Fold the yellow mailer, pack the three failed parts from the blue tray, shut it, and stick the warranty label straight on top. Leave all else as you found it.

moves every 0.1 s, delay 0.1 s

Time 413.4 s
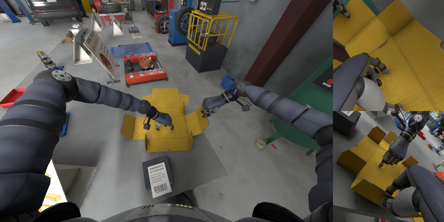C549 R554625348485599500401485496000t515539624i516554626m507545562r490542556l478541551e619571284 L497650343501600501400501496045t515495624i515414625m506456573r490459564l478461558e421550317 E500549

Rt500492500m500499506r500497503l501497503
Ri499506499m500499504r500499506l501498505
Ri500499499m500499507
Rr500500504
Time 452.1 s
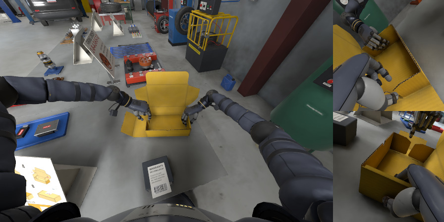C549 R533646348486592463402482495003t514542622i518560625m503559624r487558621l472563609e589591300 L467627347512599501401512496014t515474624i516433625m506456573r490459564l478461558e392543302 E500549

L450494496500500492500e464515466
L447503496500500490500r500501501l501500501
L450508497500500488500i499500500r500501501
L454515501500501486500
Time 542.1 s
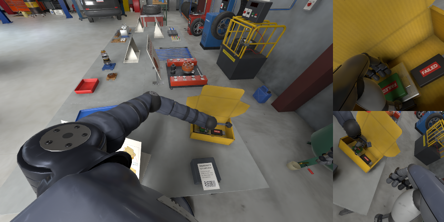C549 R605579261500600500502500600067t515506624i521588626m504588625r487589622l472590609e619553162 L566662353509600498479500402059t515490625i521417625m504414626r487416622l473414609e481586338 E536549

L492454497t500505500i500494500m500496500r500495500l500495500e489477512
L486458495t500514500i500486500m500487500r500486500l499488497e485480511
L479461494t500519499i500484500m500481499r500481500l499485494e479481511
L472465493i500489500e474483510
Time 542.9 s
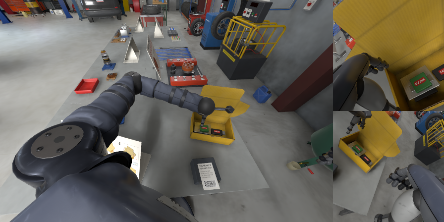C549 R605579261500600500502500600067t515506624i521588626m504588625r487589622l472590609e619553162 L549627349509600498479500402096t515509624i521397625m504396625r487397622l472398603e462569348 E536549

L464469491
L464469492
L464468492i500496499
L464468491
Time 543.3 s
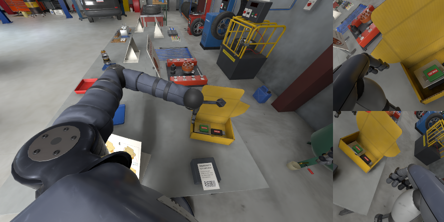C549 R605579261500600500502500600067t515506624i521588626m504588625r487589622l472590609e619553162 L533614345509600499479501402096t515510624i521401626m504396625r487396622l472398603e448562349 E536549

L466471491
L479482495
L493494498
L500500500
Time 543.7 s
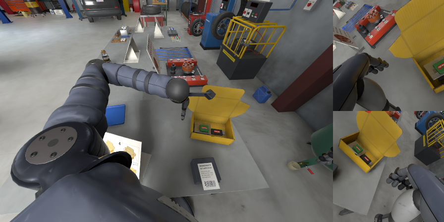C549 R605579262500600500502500600067t515506624i521588626m504588625r487589622l472590609e619553162 L521602342509600499479501402096t515510624i521397625m504396625r487396622l472398603e436557348 E536549

hold
hold
hold
L500500500
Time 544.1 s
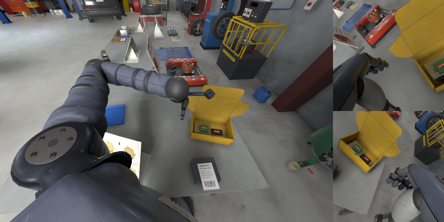C549 R605579261500600500502500600067t515506624i521588626m504588625r487589622l472590609e619553162 L520602342508600498479500402096t515510624i521397625m504396625r487396622l472398603e435556347 E536549

L502499501500501499500e499496500
L506498503501501497500e499496500
L511496506502502494500e498495500
Re500500500 L515494507502503493500e499495500
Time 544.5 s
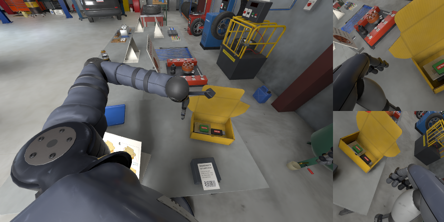C549 R605579261500600500502500600067t515506624i521588626m504588625r487589622l472590609e619553162 L521602342510599499478501402096t515510624i521397625m504396625r487396622l472398603e435556347 E536549

L518491509503504491500e498495500
L522488511504506489500e498493500
L525485512505507487500e499493499
L527481512506508486500e499490499
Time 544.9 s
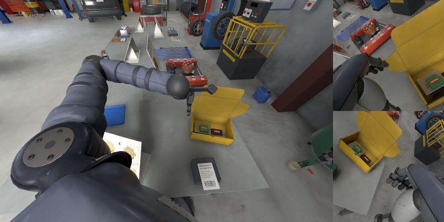C549 R605579262500600500502500600067t515506624i521588626m504588625r487589622l472590609e619553162 L530598346523597502472508404096t515510624i521397625m504396625r487396622l472398603e435553347 E536549

L528479512507510485500e496492499
L529475512508512484500e497491498
L528472511510514485500e496488498
L527470509511515485500e497488498
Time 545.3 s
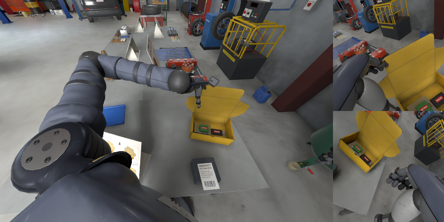C549 R605579261500600500502500600067t515506624i521588626m504588625r487589622l472590609e619553162 L543589352544590506462525411096t515510624i521397625m504396625r487396622l472398603e434549347 E536549

L525468505511517485500e494490498
L522468502512519487500e495488497
L517470499513521489500e494486496
L513472495513522490500e494488496
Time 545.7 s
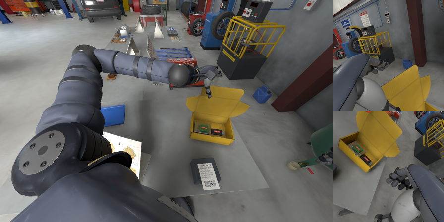C549 R605579261500600500502500600067t515506624i521588626m504588625r487589622l472590609e619553162 L555575354563577506449548429096t515510624i521397625m504396625r487396622l472398603e432543346 E536549

L509475492514523493500e494490497
L503481490514523496500e494489496
L498487488514523498500e493490496
L493493488514523500500
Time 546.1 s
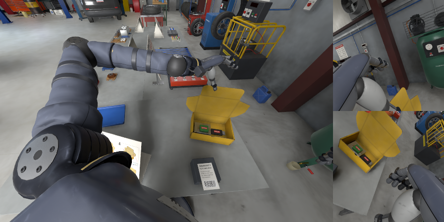C549 R605579262500600500502500600067t515506624i521588626m504588625r487589622l472590609e619553162 L560564351571570498435565461096t515510624i521397625m504396625r487396622l472398603e430538345 E536549

L488498488513523503500
L482503490512522506500e494488494
L478507492512521508500e495491495
L475512494511520511500e494491495
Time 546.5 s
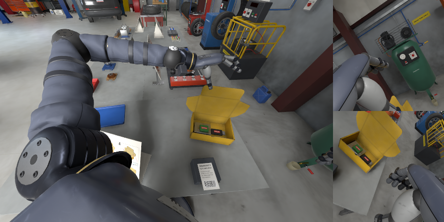C549 R605579261500600500502500600067t515506624i521588626m504588625r487589622l472590609e619553162 L554563345566574489426567499096t515510624i521397625m504396625r487396622l472398603e427533342 E536549

L472513496510519512500
L470514499508517513500
L469513502507514513500
L468513503507512513500
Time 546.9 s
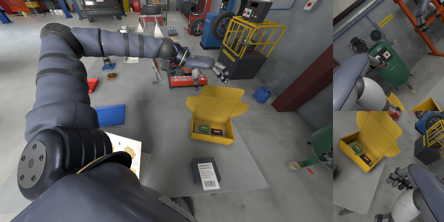C549 R605579261500600500502500600067t515506624i521588626m504588625r487589622l472590609e619553162 L542569344549586485420551530096t515510624i521397625m504396625r487396622l472398603e424529340 E536549

L469512504506511512500
L471509505504510512500
L474507505503508511500
L479507504503506509500
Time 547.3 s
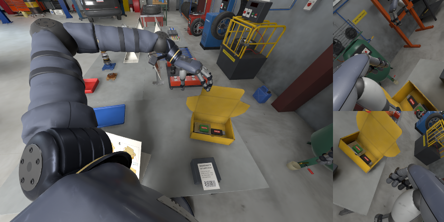C549 R605579261500600500502500600067t515506624i521588626m504588625r487589622l472590609e619553162 L527574346530594486419533548096t515510624i521397625m504396625r487396622l472398603e422526338 E536549

L483505503502505507500
L487503503501503506500
L492501502501502504500
L497500501
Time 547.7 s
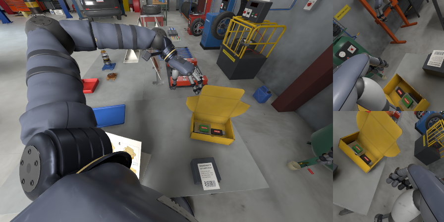C549 R605579261500600500502500600067t515506624i521588626m504588625r487589622l472590609e619553162 L519577347519598488419522554096t515510624i521397625m504396625r487396622l472398603e421525338 E536549

hold
hold
L500500499
E487500
E461500
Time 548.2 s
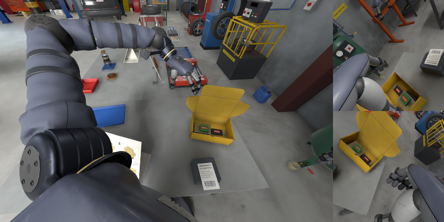C549 R605579261500600500502500600067t515506624i521588626m504588625r487589622l472590609e619553162 L518577348517598488419521555096t515510624i521397625m504396625r487396622l472398603e421525337 E536549

E427500
E401500
E390500
E400500
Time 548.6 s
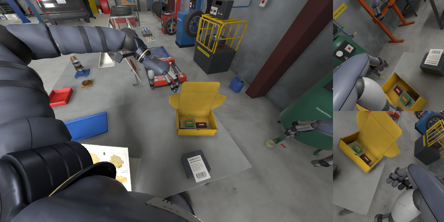C549 R594579287500600500477500597067t515506624i521588626m504588625r487589622l472590609e632553194 L488577349519598493408521534096t515510624i521397625m504396625r487396622l472398603e397525315 E521549

E429500
hold
hold
hold
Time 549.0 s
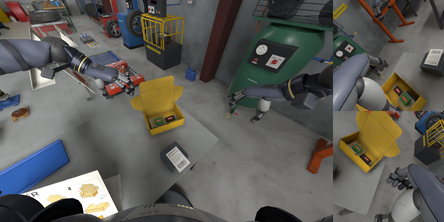C549 R568579317500600500445500583067t515506624i521588626m504588625r487589622l472590609e636553243 L448577338521598500402521500096t515510624i521397625m504396625r487396622l472398603e374525275 E501549

hold
hold
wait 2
B499500497
B495500488
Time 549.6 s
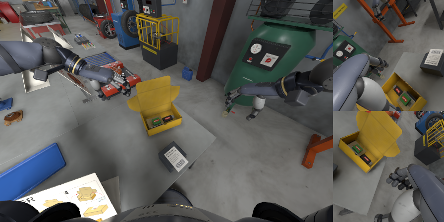C549 R567579318500600500443500582067t515506624i521588626m504588625r487589622l472590609e636553245 L446577337521598500402521498096t515510624i521397625m504396625r487396622l472398603e373525273 E500549

B490500475
B485501462
R502499496 L502498498 B480501450
L503499498 B476501441
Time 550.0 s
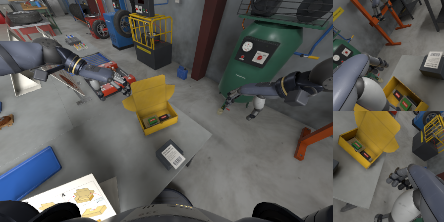C549 R567579318501600500443501582067t515506624i521588626m504588625r487589622l472590609e636553245 L446577337521598500402521498096t515510624i521397625m504396625r487396622l472398603e374525272 E500549

R501499498 B474502434
L500500499 B472502427
R500500500 B470502424
R500500499 B468502423
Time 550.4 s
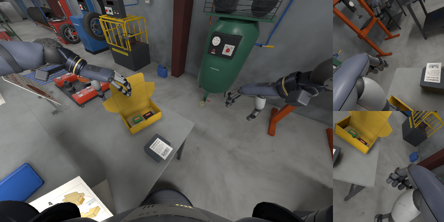C549 R567579318500600500443500582067t515506624i521588626m504588625r487589622l472590609e636553245 L446577338521598500402521498096t515510624i521397625m504396625r487396622l472398603e373525273 E500549

L500499499 B468503422
B470502424
B472502431
B474502438
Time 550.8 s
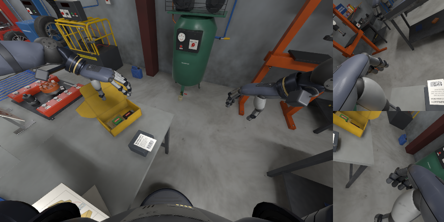C549 R567579318500600500443500582067t515506624i521588626m504588625r487589622l472590609e636553245 L446577338521598500402521498096t515510624i521397625m504396625r487396622l472398603e373525274 E500549

B478502445
B482501456
R499500501 L499500500 B486501468
L498501501 B491501479
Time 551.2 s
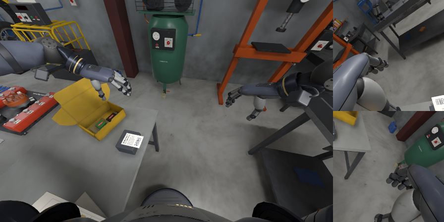C549 R567579318500600500443500582067t515506624i521588626m504588625r487589622l472590609e636553245 L446577338521598500402521498096t515510624i521397625m504396625r487396622l472398603e373525274 E500549

R498500502 B497501490
L497501501 B505501496
L498501502 B516501494
B528500488
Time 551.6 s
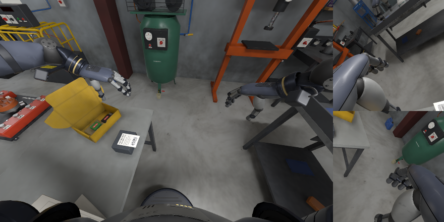C549 R567579318500600500443500582067t515506624i521588626m504588625r487589622l472590609e636553246 L446577338521598501402521498096t515510624i521397625m504396625r487396622l472398603e373525274 E500549

B539500481
B549499476
B557499473
B562499472
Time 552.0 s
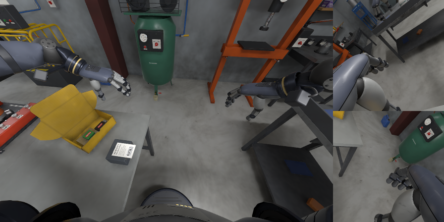C549 R567579318500600500443500582067t515506624i521588626m504588625r487589622l472590609e636553246 L446577338521598501402521498096t515510624i521397625m504396625r487396622l472398603e373525274 E500549

B564499472
L500500500 B564498470
B563498471
B558499475
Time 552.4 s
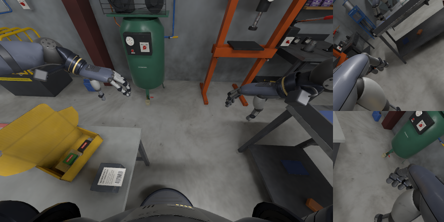C549 R567579318500600500443500582067t515506624i521588626m504588625r487589622l472590609e636553245 L446577338521598500402521498096t515510624i521397625m504396625r487396622l472398603e374525273 E500549

B551499478
B542499481
B531499486
B519500492
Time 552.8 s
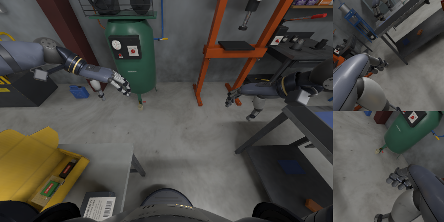C549 R567579318500600500443501582067t515506624i521588626m504588625r487589622l472590609e636553244 L446577337521598500402521498096t515510624i521397625m504396625r487396622l472398603e373525272 E500549

hold
B501500505
B501500514
B503500522
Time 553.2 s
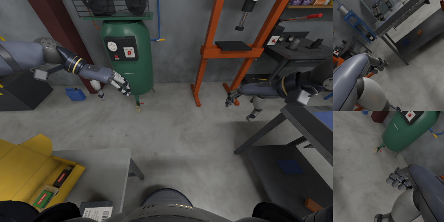C549 R567579318500600500443500582067t515506624i521588626m504588625r487589622l472590609e636553245 L446577337521598500402521498096t515510624i521397625m504396625r487396622l472398603e373525273 E500549

R498501503 L498501502 B504500529
B505500536
R499500501 B506500543
B507500549
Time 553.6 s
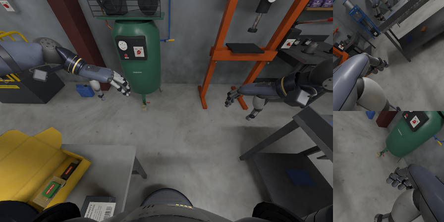C549 R567579318500600500443500582067t515506624i521588626m504588625r487589622l472590609e636553245 L446577337521598500402521498096t515510624i521397625m504396625r487396622l472398603e373525272 E500549

R499499499 B508500555
L499500500500499500500 B509500561
B509500567
B510501571
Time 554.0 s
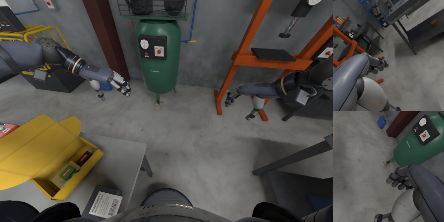C549 R567579318500600500443500582067t515506624i521588626m504588625r487589622l472590609e636553246 L446577337521598501402521498096t515510624i521397625m504396625r487396622l472398603e373525273 E500549

L499500499 B511501575
B511501577
R499500500 L499500499 B511501579
B512501582
